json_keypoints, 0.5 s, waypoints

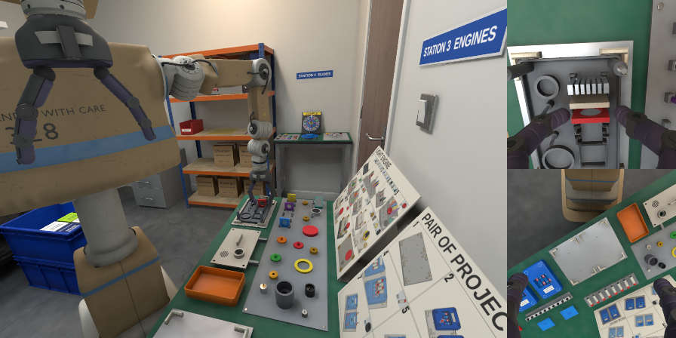R 284 10 1228, 0 0 -100, 0 100 0, 126, tips 0 -74 146, 0 74 147. L 19 551 822, 0 0 -100, 84 53 0, 45, tips 0 32 146, 0 -30 146. Base. Camera 674 -28 1287, -72 60 -34, 66 75 -7
{"right": {"points": [284.3, 10.0, 1348.3, 284.1, -63.3, 1228.5, 284.0, 82.8, 1228.1], "thumb": [0.0, -74.4, 146.1], "index": [0.0, 73.6, 146.7]}, "left": {"points": [18.2, 550.6, 941.8, 46.1, 568.0, 821.9, -8.8, 533.2, 821.7], "thumb": [0.0, 31.7, 145.7], "index": [0.0, -30.0, 146.4]}, "base": [0.0, 0.0, 0.000]}

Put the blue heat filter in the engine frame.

{"right": {"points": [283.8, 10.2, 1348.4, 283.7, -63.1, 1228.6, 283.7, 83.0, 1228.2]}, "left": {"points": [35.4, 546.3, 971.7, 64.1, 564.1, 851.8, 7.9, 528.6, 851.5], "thumb": [0.0, 31.5, 145.8], "index": [0.0, -31.2, 146.4]}, "base": [-0.1, 0.0, 0.000]}
